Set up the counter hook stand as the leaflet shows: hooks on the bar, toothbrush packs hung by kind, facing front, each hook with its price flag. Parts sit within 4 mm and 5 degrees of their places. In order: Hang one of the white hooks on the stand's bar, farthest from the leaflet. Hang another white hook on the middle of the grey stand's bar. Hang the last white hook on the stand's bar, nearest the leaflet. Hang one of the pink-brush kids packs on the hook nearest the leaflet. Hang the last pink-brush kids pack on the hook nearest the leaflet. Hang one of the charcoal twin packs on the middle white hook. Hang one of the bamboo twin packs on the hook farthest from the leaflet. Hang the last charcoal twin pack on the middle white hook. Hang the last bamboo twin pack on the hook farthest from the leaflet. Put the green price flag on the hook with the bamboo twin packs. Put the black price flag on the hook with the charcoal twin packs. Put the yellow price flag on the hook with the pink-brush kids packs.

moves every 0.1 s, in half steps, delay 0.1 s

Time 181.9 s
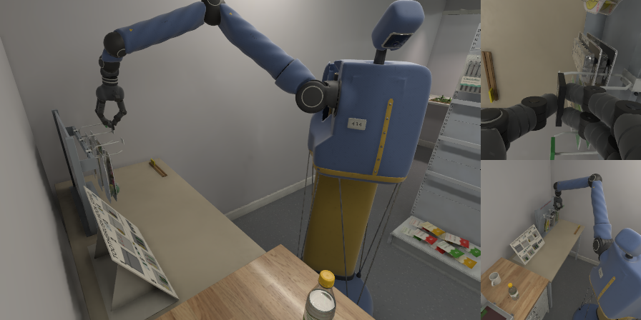C526 R355594542480597511422491438002t500487676i515511678m485511678e474478573

R503496503
hold
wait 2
R504500501
R504504501
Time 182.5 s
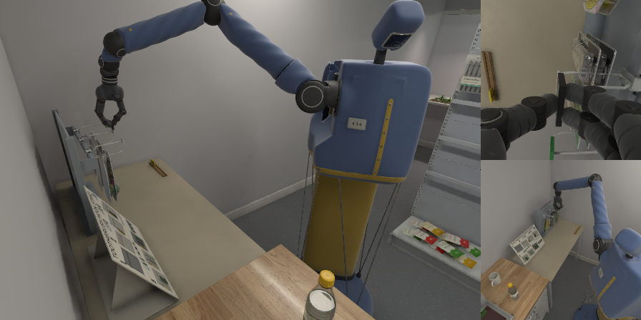C526 R355594542480597511422491438002t500487676i515511678m485511678e474478573

R501508501
R501508501
R504508501
R504506501
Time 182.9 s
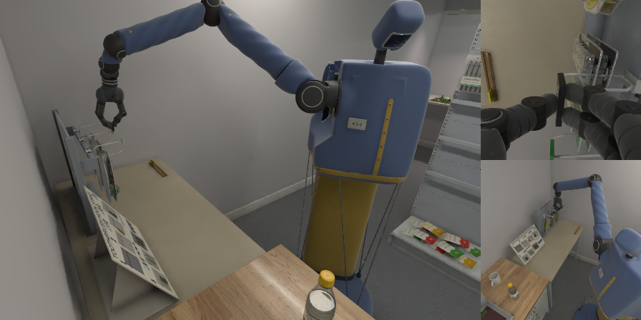C526 R355596542480597511422491438002t500487676i515511678m485511678e473479573

R504506501
R503508500
R503510500
R504508501
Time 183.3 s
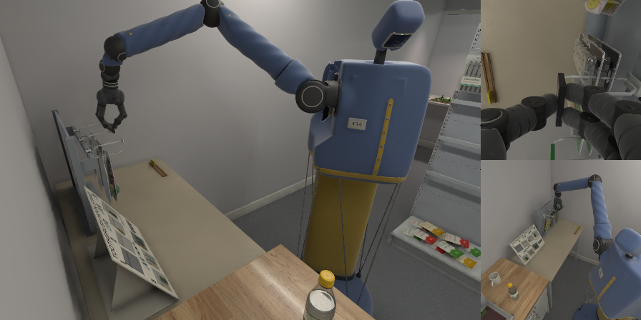C526 R355599542480597511422491438002t500487676i515511678m485511678e472480574

R504508501
R504508501
R503510500
R501506501
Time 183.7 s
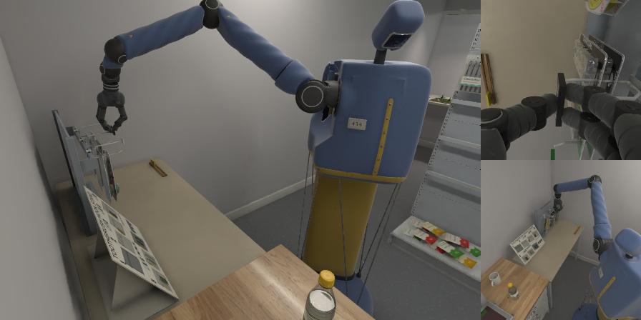C526 R355601542480597511422491438002t500487676i515511678m485511678e472481574

R503504503
hold
hold
hold
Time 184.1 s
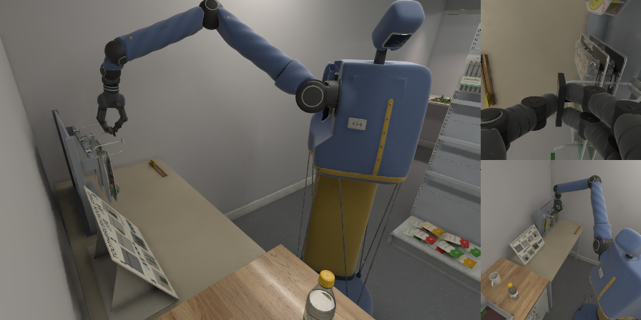C526 R355602542480597511422491438002t500487676i515511678m485511678e471482574

R501502501
hold
R503496503
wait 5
R503498500t500512494i500492497m500492497
Rt500505498i500497499m500497499
Rt500499500i500501500m500501500
Rt500498500i500502500m500502500
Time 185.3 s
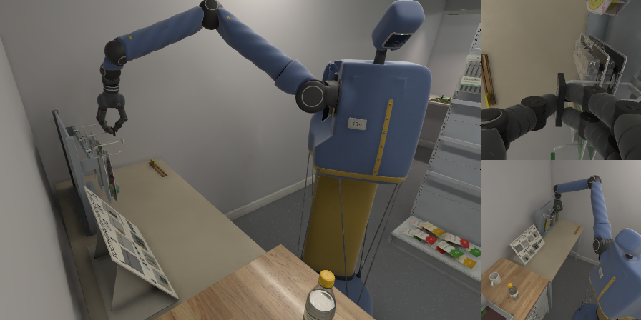C526 R355602542480597511422491438004t500486676i515512678m485512678e471482574

Rt500497500i500503500m500503500
Rt500496500i500504500m500504500
Rt500491500i500509500m500510500
Rt500493500
Rm500506500
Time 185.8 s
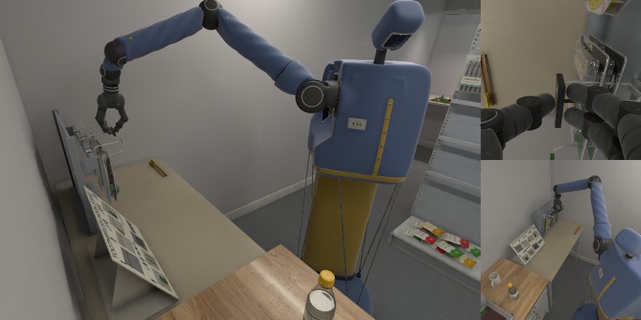C526 R355603542480597511422491438014t500480676i515517678m485516678e471482574

Rt500499500
hold
hold
R504474504
R506452508
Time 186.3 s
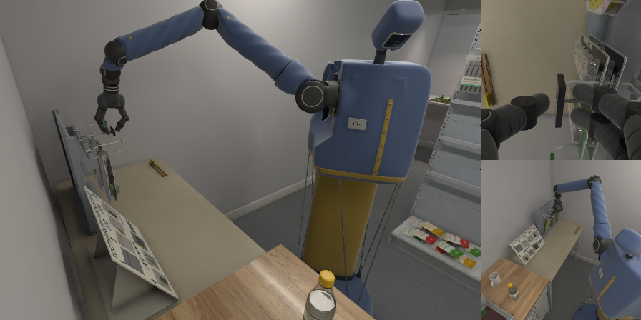C526 R355603542480597511422491438024t500476677i515522678m485522678e471482574

R513442524
R521450542
R529466568501502499500
R534488587
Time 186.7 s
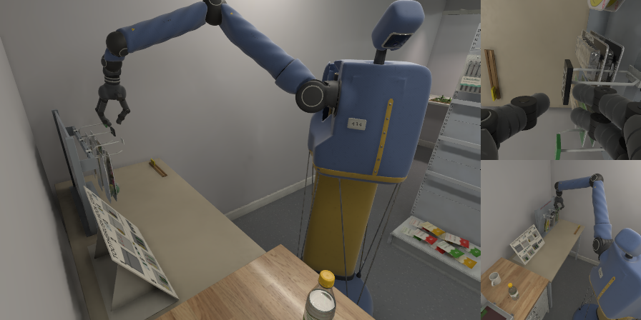C526 R356594545480597511422491438024t500476677i515522678m485522678e476477577

R535506599e524498545
R536518602501500499500
R533528599
R531538595501500499500
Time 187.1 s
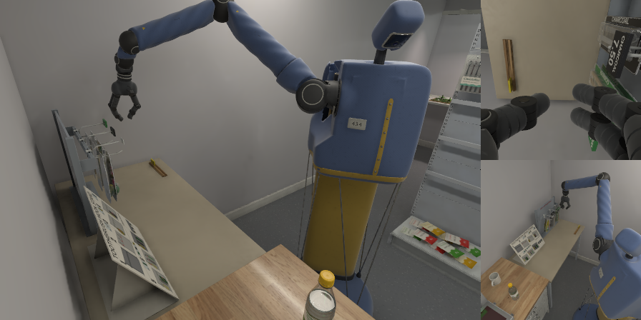C526 R364594566481597512422492438024t500476677i515522678m485522678e484474587

R525548593
R521554591501502499500
R518564586
R514570579501500499500e482540522
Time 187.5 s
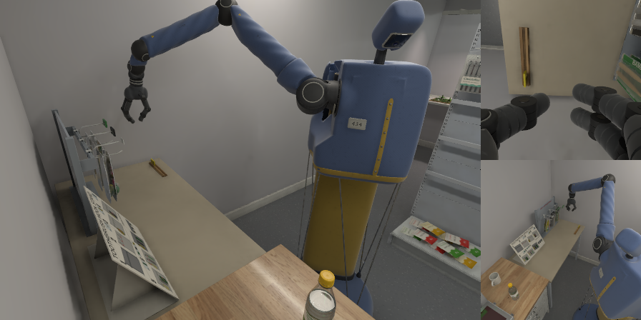C526 R368604586482598512422493438024t500476677i515522678m485522678e487478598

R511576573
R506580569503500500500
R503584564503500500500
R502588559
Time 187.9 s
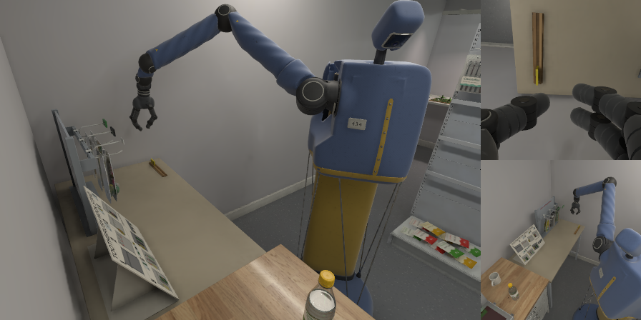C526 R370618600483598512421494438024t500476677i515522678m485522678e486485604

R499590554
R497592552503502500500
R496594548
R494592544
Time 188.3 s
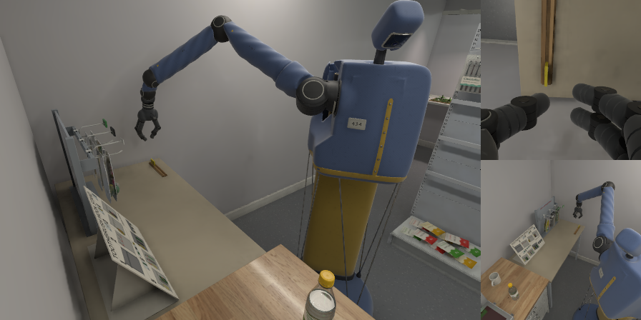C526 R370640614484598513421495439024t500476677i515522678m485522678e481497608

R493586540
R494580533
R494570524
R494556521503500500500
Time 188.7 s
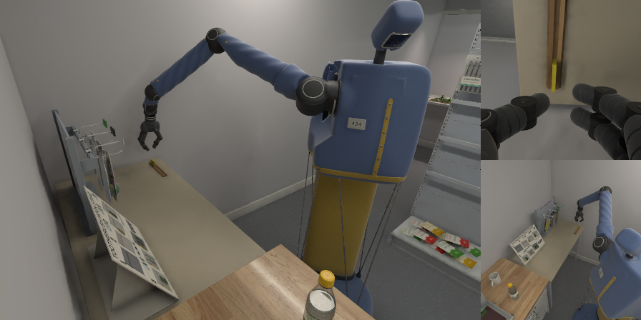C526 R368658622484598514421496439024t500476677i515522678m485522678e474510609

R498542514
R500526508
R500510503
hold
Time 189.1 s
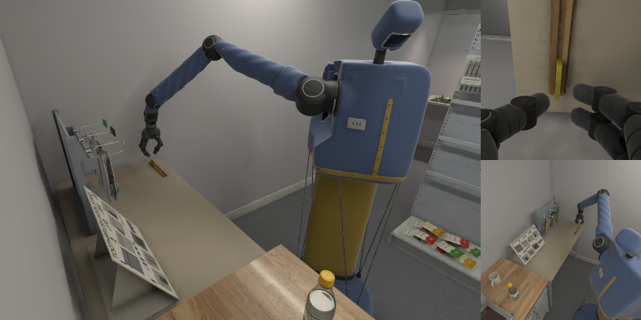C526 R367670627485598515421497439024t500476677i515522678m485522678e471517609

hold
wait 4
R501498496
hold
hold
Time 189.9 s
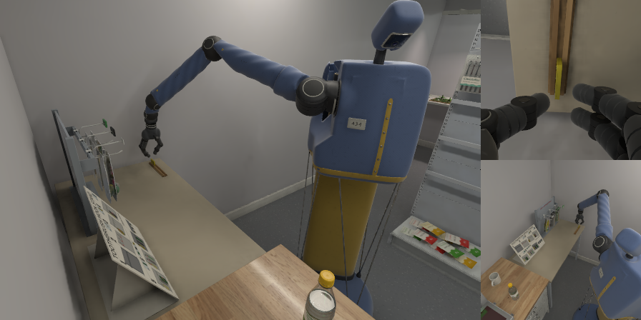C526 R366670627484598515421497439024t500476677i515522678m485522678e470518609

hold
R503510500
R506524500499502499500
R506534500500502497500
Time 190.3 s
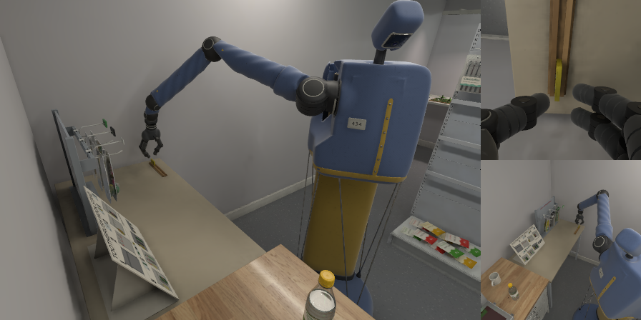C526 R366672627484598515421497439024t500476677i515522678m485522678e470518608

R504536498501502499500
R506532497
R504524498
R504518498
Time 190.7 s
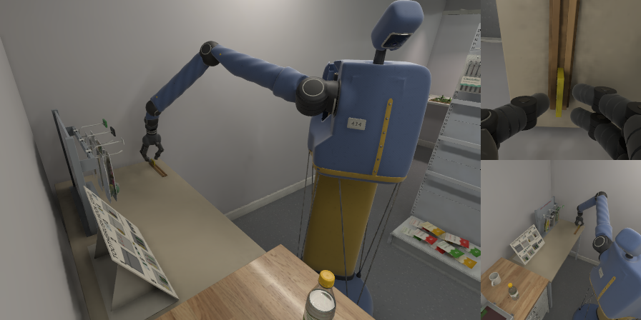C526 R367679627486598515420498440024t500476677i515522678m485522678e468523607

R501512499
R501504499
hold
hold
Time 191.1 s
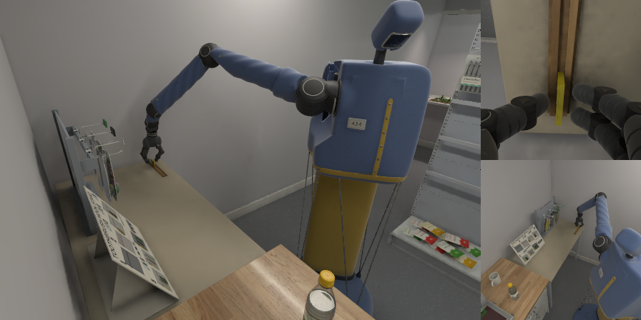C526 R367683627486598515420498440024t500476677i515522678m485522678e467526607

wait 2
Rt500504500i500496500m500495500
Rt500505500
Rt500505500i500495500m500494500
Rt500505500i500495500m500494500
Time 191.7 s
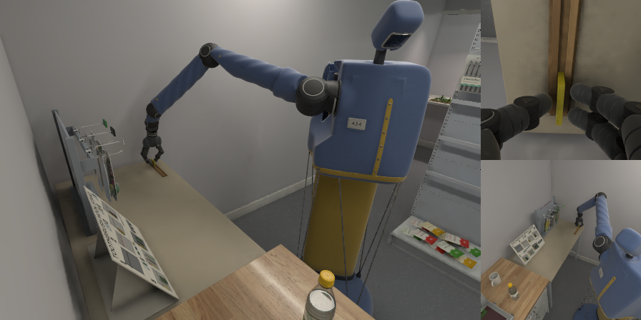C526 R367683627486598515420498440017t500480676i515519678m485518678e467526607

Rt500505500i500495500m500494500
Rt500505500i500495500m500494500
Rt500505500i500495500m500494500
Rt500500501i500495500m500497500
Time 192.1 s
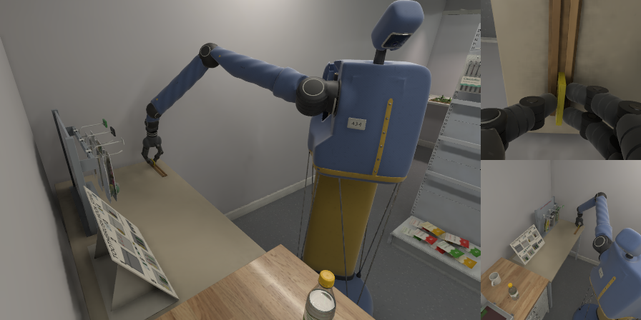C526 R367683627486598515420498440006t500485677i515514678m485513679e467526607

Rt500501500i500499500m500498499
Rt500507497i500497498m500494497
Rt500513495i500493497m500491496
Rt500516493i500490496m500488495
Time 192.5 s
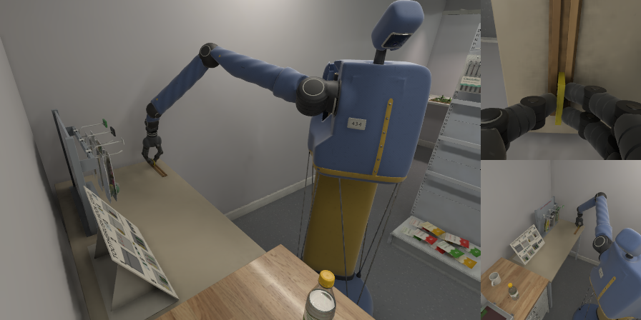C526 R367683627486598515420498440004t500486677i515512678m485511678e467526607

Ri500490496
Ri500489496m500487495
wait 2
R501484499
R501468499
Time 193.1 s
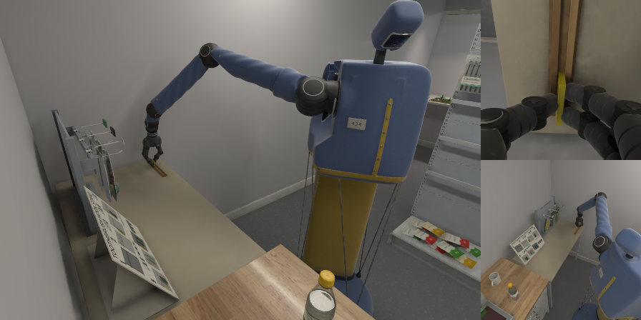C526 R367683627486598515420498440002t500487677i515511678m485511678e467526607

R504444496
R505428489
R509416476
R512410459
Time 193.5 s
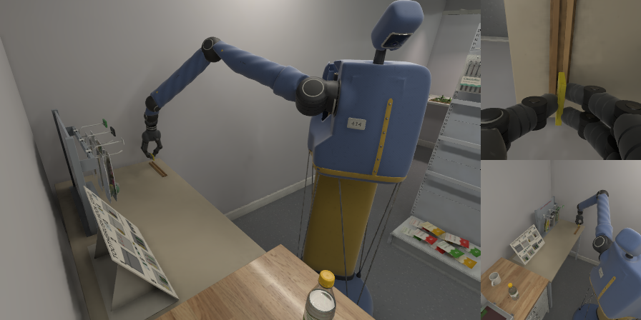C526 R367671626485598515420497440002t500487677i515511678m485511678e470519608

R515410443e511450486
R518414432
R517418420
R516420419
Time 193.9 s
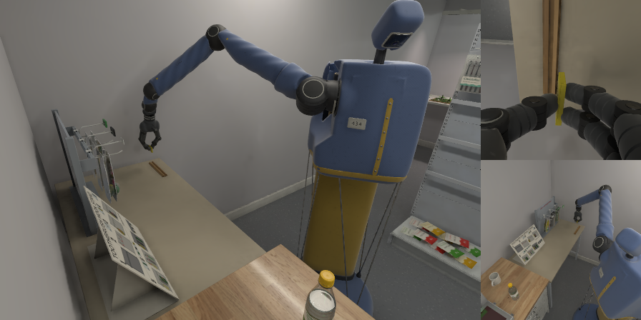C526 R370652613485598516420497440002t500487677i515511678m485511678e475505608

R517422417497500500500
R516422416
R514422415
R513426413
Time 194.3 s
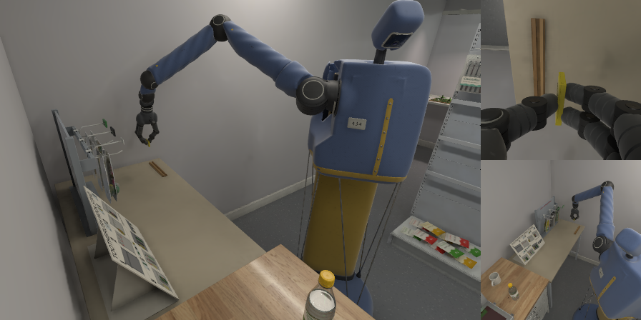C526 R373636596484598515420496440002t500487677i515511678m485511678e480495606

R513428410
R511430409
R510430408
R510432408e490478461
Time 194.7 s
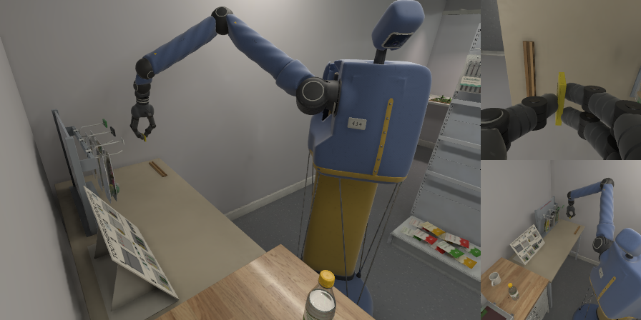C526 R376621578484598515420496440002t500487677i515511678m485511678e482487602

R509434406499500501500e489480459
R506436406
R506440404
R504444402
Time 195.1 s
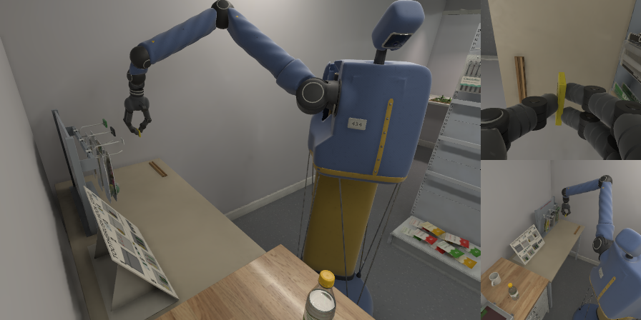C526 R377608558483597515420495440002t500487677i515511678m485511678e483481594

R504446402
R503446401
R501448402499498501500e477492443
R500454407e477492443
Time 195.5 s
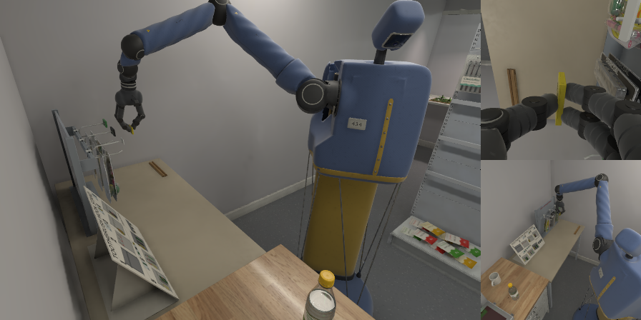C526 R377597537483598515420495440002t500487677i515511678m485511678e480478585

R502460419
R502468431
R500478453
R501484470
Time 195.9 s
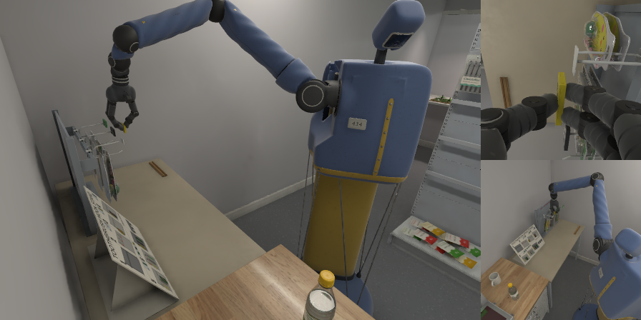C526 R377590520483597514421495439002t500487677i515511678m485511678e477475575

R502490489
hold
hold
hold
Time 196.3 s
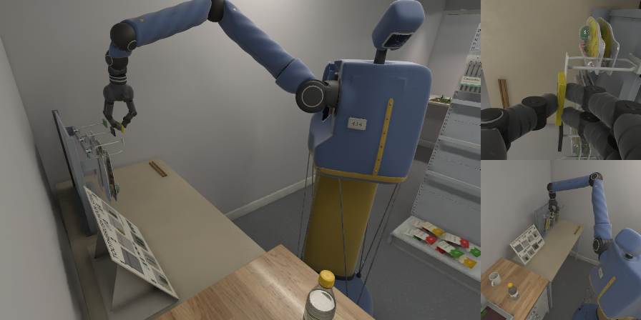C526 R377589518483597514421495439002t500487677i515511678m485511678e476475572

R503496500
hold
hold
R504496504
hold
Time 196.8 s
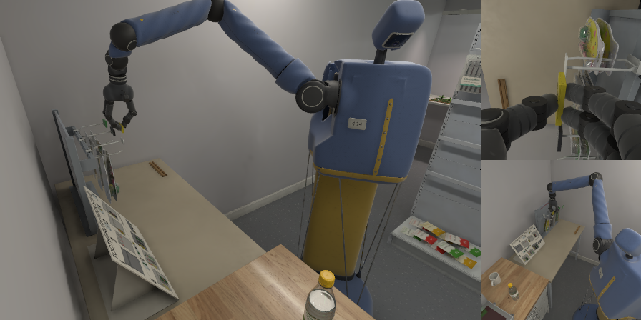C526 R376589517483597514421495439002t500487677i515511678m485511678e476475572

hold
hold
R505500491499500501500
R507506484499498501500
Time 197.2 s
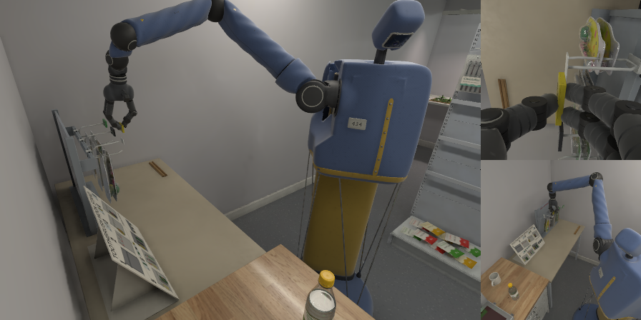C526 R377589518483597514421495439002t500487677i515511678m485511678e476475572

R508512480499496501500
R508514480
R507512484499498501500
R505510491
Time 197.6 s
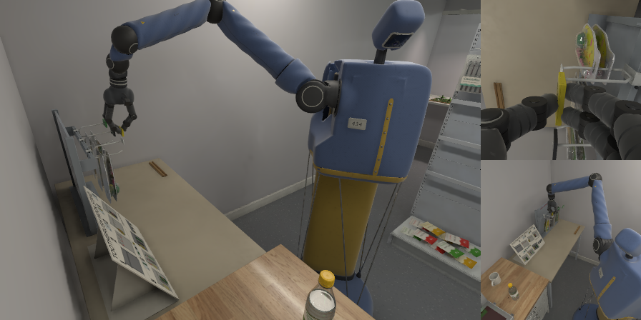C526 R377592513482597513422494438002t500487677i515511678m485511678e475476572

R506506497
R504502501
hold
R503498500
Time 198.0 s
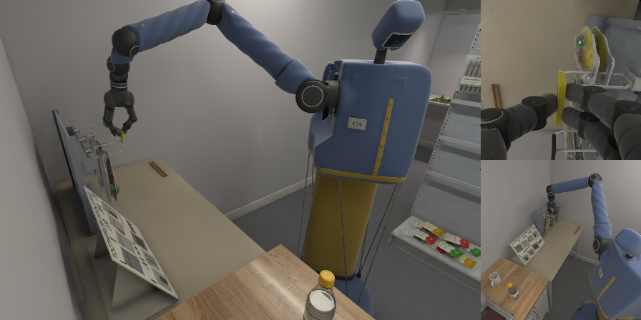C526 R378594512481597513422493438002t500487677i515511678m485511678e474477572

hold
hold
R503496503
R503500503
R503504503
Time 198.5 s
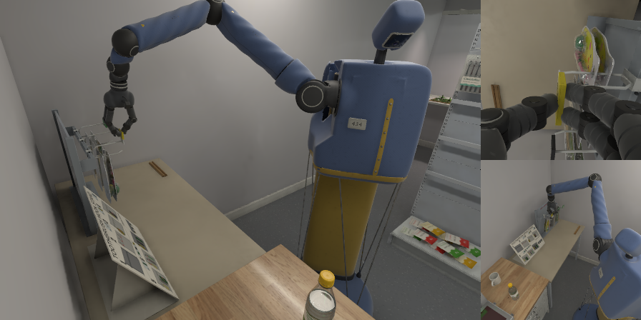C526 R378594512481597513422493438002t500487677i515511678m485511678e474477572

R504506501
R504508501
R504508501
R503508503
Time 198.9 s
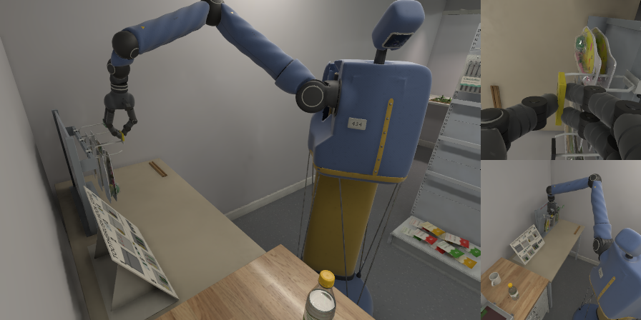C526 R378596512481597513422493438002t500487677i515511678m485511678e473478572

R503508503
R503508503
R503508503e491510492
R504508501
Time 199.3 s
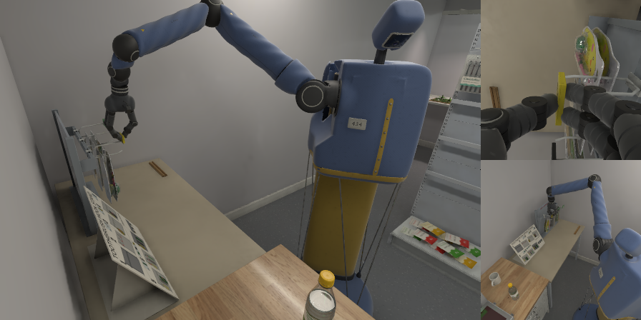C526 R378599512481597512422493438002t500487677i515511678m485511678e472480573

R503508500
R503508500
R503508503
R503506503
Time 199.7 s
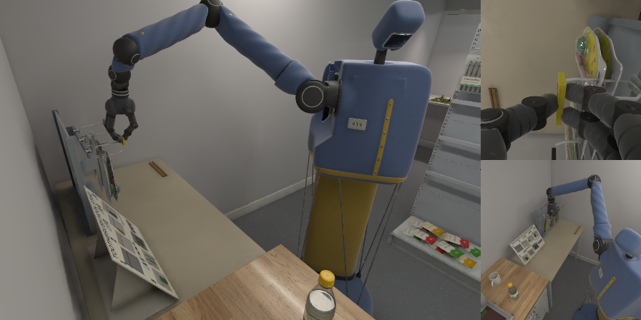C526 R378601512481597513422493438002t500487677i515511678m485511678e472480572

R504504501
hold
R503500500
R501496501
hold
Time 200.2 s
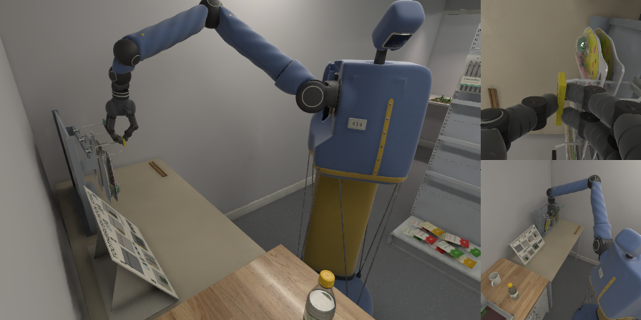C526 R378602512481597513422493438002t500487677i515511678m485511678e471481572

R504498501i500489495m500489495
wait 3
Rt500510496i500493497m500492497
Rt500502499i500498499m500498499
Rt500499500i500501500m500501500
Rt500497500i500502500m500502500
